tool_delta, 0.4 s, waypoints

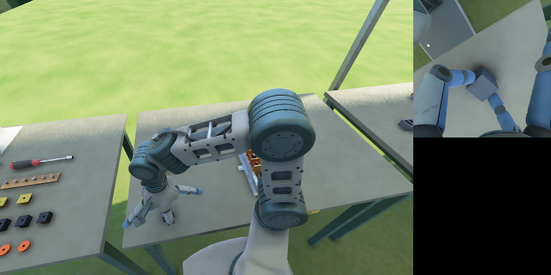R -134 605 260, 0 100 0, -45 0 90, 37, tips 0 -29 157, 123 0 139, 0 27 157, -123 0 139. Base. Camera 651, 0 71 70, 100 0 0

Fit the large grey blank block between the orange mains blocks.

R499500489500500500482t500512495i492500507m500483492r509500506 B500500500
